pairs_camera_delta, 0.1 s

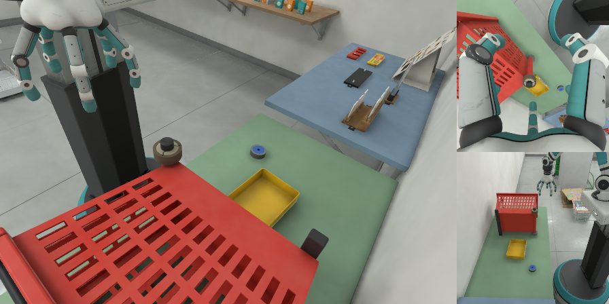R -241 -125 434, -9 73 67, 73 -41 55, 141, tips 0 -79 147, 75 -24 147, 46 64 147, -46 64 147, -75 -24 147. Base. Camera 658, 9 -73 -67

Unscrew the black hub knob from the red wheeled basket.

position x=+50 y=+17 z=+22 rotation rx=-1.1 ry=+7.2 rz=+6.1 grip=-16 thumb thumb_x=+0 thumb_y=+6 thumb_z=+0 index index_x=-10 index_y=+3 index_z=+0 middle middle_x=-6 middle_y=-9 middle_z=+0 ring ring_x=+6 ring_y=-9 ring_z=+0 little little_x=+10 little_y=+3 little_z=+0 | base forward=+0 left=+0 turn_left=+0.0
